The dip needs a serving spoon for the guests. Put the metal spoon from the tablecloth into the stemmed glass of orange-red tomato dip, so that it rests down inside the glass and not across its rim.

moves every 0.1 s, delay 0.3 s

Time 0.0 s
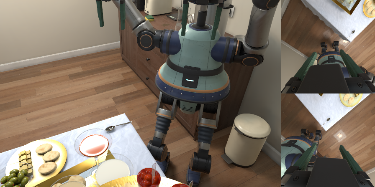C537 R471583468500600500405500531080e466557530 L544572418500600499405500532080e602547443

hold
R499500500
R497502501500502500500
R492505503499505499500
R486509504499508499500
R481514506499511499500
R478518507499514498500
R476523508499516497500e489517513
R474529509500518497500
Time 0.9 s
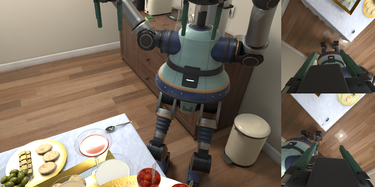C537 R466587470502600499409502542080e463561533 L544572418500600500405500532080e602547443

R473534509501519497500
R475540507501519496500
R478546505502519496500
R483549502503518496500e483534505
R489552498504516496500e481537500
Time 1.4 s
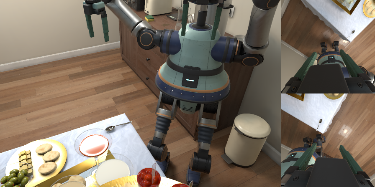C537 R453602474507600497426507567080e455574540 L544572418500600500405500532080e602547443

R495555494504514496500e482537497
R501556490504513497500e483537493
R509554486504510498500e483539488
R515551482504507499500e484537483
R521548479503505501500e486533478
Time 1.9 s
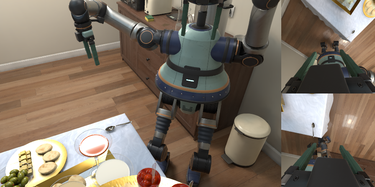C537 R447631472515599500451507587080e445594539 L544572418500600499405500532080e602547443

R525544478502503502500e487528475
R529539478502501502500
R530532479501500503500e492522471 Le499499500
R531528481500499504500e493516471
R531523481498498504500e496513470
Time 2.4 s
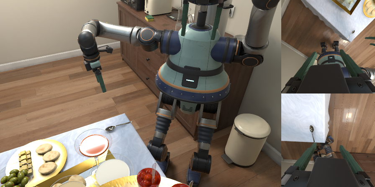C537 R459659460514599505461501592080e438612526 L544572418500600499405500532080e602547443

R529519485498497504500e497510473
R526516487498497504500e498505474
R523512490498497504500e499504477
R521510492497497503500e500502481
R517508494498498502500e501502483
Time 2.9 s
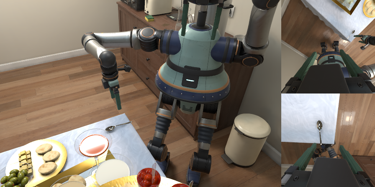C537 R474670452506600504457499590080e436619510 L544572418500600499405500532080e601547443

R513505495498498502500e501501486
R509504497e501501491
R505502498499499501500e500499495
R502501500
hold
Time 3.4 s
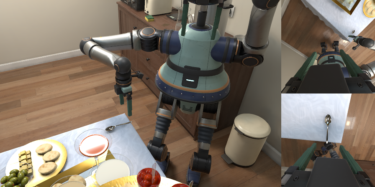C537 R484675448500600500453500588080e436620502 L544572418500600499405500532080e602547443

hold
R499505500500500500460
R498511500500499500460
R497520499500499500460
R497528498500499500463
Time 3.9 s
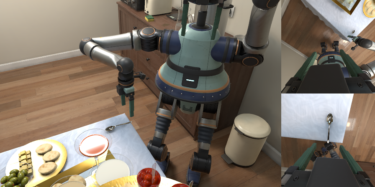C537 R484676448500600500453500588076e436620501 L544572418500600499405500532080e602547443

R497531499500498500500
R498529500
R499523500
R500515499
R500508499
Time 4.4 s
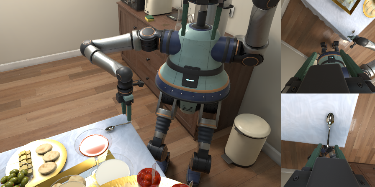C537 R483690447500600500451500587031e437624502 L544572418500600499405500532080e602547443

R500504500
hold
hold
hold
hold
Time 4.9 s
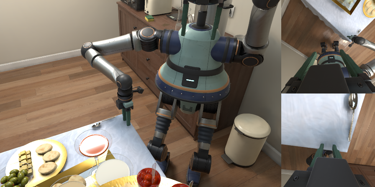C537 R482695447500600500451500587030e437626502 L544572418500600499405500532080e602547443

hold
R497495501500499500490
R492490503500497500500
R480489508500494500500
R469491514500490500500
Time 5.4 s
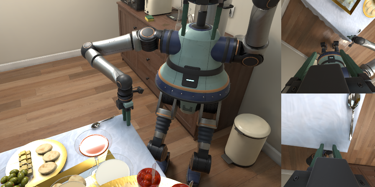C537 R482695447500600500450500587030e437625502 L544572418500600499405500532080e602547443

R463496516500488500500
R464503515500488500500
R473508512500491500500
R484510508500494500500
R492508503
